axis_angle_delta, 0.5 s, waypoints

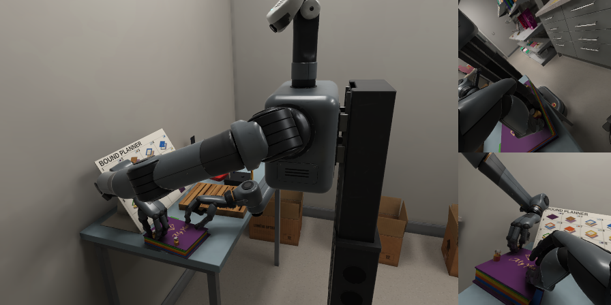R 398 28 56, 46 51 -73, 86 -5 51, 19, tips 17 29 122, 25 65 125, 6 65 125, -13 40 66. L 503 110 51, 0 0 -100, 98 -18 0, 23, tips 17 -27 123, 25 -66 124, 6 -67 125, -13 -40 66. Base. Camera -21 820 639, 31 -88 -35, -95 -31 -5

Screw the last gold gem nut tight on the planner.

right position: -0.1 -0.1 -0.9; rotation: -0.79 0.61 0.06 0.7; gripper: 4.2; thumb: -0.8 -2.4 0.1; index: 0.0 0.0 0.0; middle: 0.0 0.0 0.0; ring: 0.0 0.0 0.0
left position: 0.0 0.1 0.0; rotation: 0.00 0.01 1.00 43.7; gripper: 0.8; thumb: 0.0 -0.8 0.0; index: 0.0 0.7 0.0; middle: 0.0 0.9 -0.1; ring: 0.0 0.0 -0.1
base: 0.0 0.0 0.0
